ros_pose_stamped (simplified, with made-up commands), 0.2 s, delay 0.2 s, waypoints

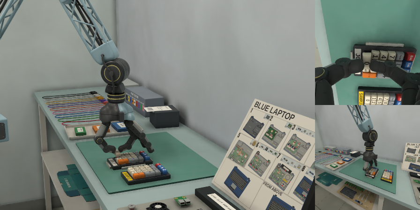R 484 -308 49, -1 0 -100, 97 -22 -1, 8, tips 0 -18 158, 30 110 168, 0 13 160, -30 111 168. Camera -206 -1581 561, 54 81 -24, 83 -56 -1
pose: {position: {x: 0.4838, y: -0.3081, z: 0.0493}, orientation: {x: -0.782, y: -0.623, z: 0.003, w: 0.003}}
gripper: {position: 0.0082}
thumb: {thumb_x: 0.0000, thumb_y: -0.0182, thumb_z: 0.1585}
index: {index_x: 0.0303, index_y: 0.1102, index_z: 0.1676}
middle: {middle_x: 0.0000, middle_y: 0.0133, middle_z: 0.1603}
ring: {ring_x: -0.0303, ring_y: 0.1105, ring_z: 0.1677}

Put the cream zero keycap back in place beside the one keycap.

pose: {position: {x: 0.4826, y: -0.3098, z: 0.0413}, orientation: {x: -0.793, y: -0.609, z: 0.002, w: 0.003}}
gripper: {position: 0.0000}
thumb: {thumb_x: 0.0000, thumb_y: -0.0160, thumb_z: 0.1567}
index: {index_x: 0.0303, index_y: 0.1107, index_z: 0.1677}
middle: {middle_x: 0.0000, middle_y: 0.0101, middle_z: 0.1586}
ring: {ring_x: -0.0303, ring_y: 0.1102, ring_z: 0.1679}
